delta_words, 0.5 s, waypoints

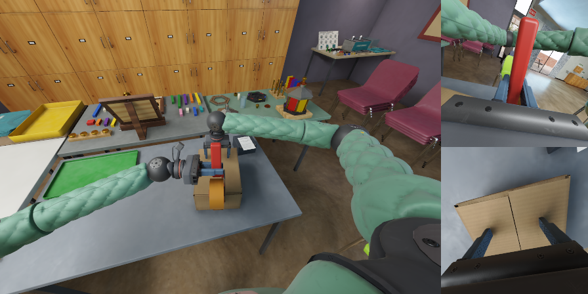R -15 606 584, 0 100 0, 100 0 3, 99. L -2 449 372, 100 -1 1, 1 -19 -98, 23. Base. Camera 752, 0 68 73, 100 0 0

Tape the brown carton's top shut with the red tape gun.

R right 1 down 7 near 1 tipaway 0 open 1 L up 36 away 3 tipaway 1 close 23 B500500500
